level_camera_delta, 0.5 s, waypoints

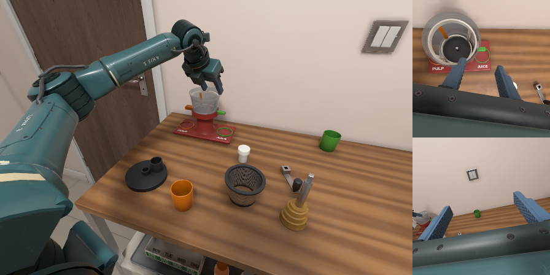R 407 -19 43, 35 7 94, 94 -1 -35, 110. L 20 228 626, 32 81 50, 84 0 -55, 53. Base. Head 34 34. Camera 460, 0 56 83, 100 0 0

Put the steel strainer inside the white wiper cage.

R500500500 L539516363498501501500 B500500500
